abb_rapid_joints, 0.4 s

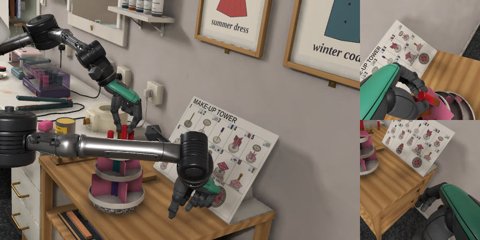R joints 129 68 -120 50 -40 82 129, 542 -506 952, -17 24 -95, 82 57 0, 38, tips 15 21 124, 23 74 125, 6 73 125, -10 40 66, -21 39 60. L joints 128 7 -96 89 80 -73 71, 520 -137 1000, 0 0 -100, -96 27 0, 10, tips 15 -34 125, 24 -60 126, 6 -57 125, -10 -43 56, -22 -42 51. Torso joints 168. Base. Camera 171 -1254 1432, 40 86 -32, 92 -38 11
T_ROB_R: MoveAbsJ [128.8,68.1,-120.4,50.1,-39.6,82.3,128.6], vmax, fine, tool0;
T_ROB_R: g_MoveTo 37.8;
T_ROB_R: Set_thumb [14.8,20.7,124.5];
T_ROB_R: Set_index [23.5,73.7,125.2];
T_ROB_R: Set_middle [6.1,73.4,125.2];
T_ROB_R: Set_ring [-9.8,40.2,65.6];
T_ROB_R: Set_little [-21.4,39.2,59.5];
T_ROB_L: MoveAbsJ [127.8,6.7,-96.3,88.9,80.1,-72.8,70.7], vmax, fine, tool0;
T_ROB_L: g_MoveTo 10.0;
T_ROB_L: Set_thumb [15.4,-33.5,124.7];
T_ROB_L: Set_index [24.1,-59.7,125.8];
T_ROB_L: Set_middle [6.1,-57.4,124.9];
T_ROB_L: Set_ring [-10.2,-42.7,55.9];
T_ROB_L: Set_little [-22.1,-41.7,50.9];
Set_torso [167.6];
Set_base [0.0,0.0,0.0];

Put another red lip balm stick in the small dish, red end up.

T_ROB_R: MoveAbsJ [128.8,68.1,-120.4,50.2,-39.6,82.2,128.7], vmax, fine, tool0;
T_ROB_R: g_MoveTo 38.2;
T_ROB_R: Set_thumb [14.8,20.4,124.5];
T_ROB_R: Set_index [23.4,73.5,125.2];
T_ROB_R: Set_middle [6.1,73.3,125.2];
T_ROB_R: Set_ring [-9.8,40.2,65.7];
T_ROB_R: Set_little [-21.2,39.5,59.6];
T_ROB_L: MoveAbsJ [127.4,8.1,-96.3,90.4,79.2,-71.8,71.7], vmax, fine, tool0;
T_ROB_L: g_MoveTo 0.0;
T_ROB_L: Set_thumb [16.5,-41.6,122.7];
T_ROB_L: Set_index [22.8,-51.8,123.6];
T_ROB_L: Set_middle [6.0,-55.4,124.0];
T_ROB_L: Set_ring [-10.5,-42.1,56.6];
T_ROB_L: Set_little [-21.5,-41.2,51.2];
Set_base [0.0,0.2,0.0];
